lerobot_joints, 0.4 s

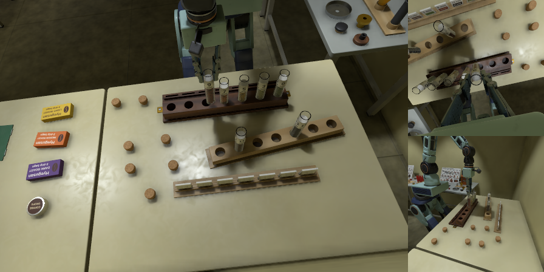R joints 7 14 -3 119 2 47 -12, 423 -64 217, 0 1 -100, 1 -100 -1, 29. Torso joints 343. Base. Camera 868 -79 728, -44 -3 -90, 10 99 -8
{"j1.pos": 6.6, "j2.pos": 13.7, "j3.pos": -3.3, "j4.pos": 119.1, "j5.pos": 1.8, "j6.pos": 47.2, "j7.pos": -11.6, "grip.pos": 21, "t1.pos": 343.0, "forward.pos": 0.0, "left.pos": 0.0, "turn_left.pos": 0.0}

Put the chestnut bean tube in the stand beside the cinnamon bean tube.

{"j1.pos": 8.1, "j2.pos": 13.4, "j3.pos": -4.2, "j4.pos": 122.9, "j5.pos": 1.7, "j6.pos": 43.7, "j7.pos": -13.3, "grip.pos": 0, "t1.pos": 343.0, "forward.pos": 0.0, "left.pos": 0.1, "turn_left.pos": 0.0}
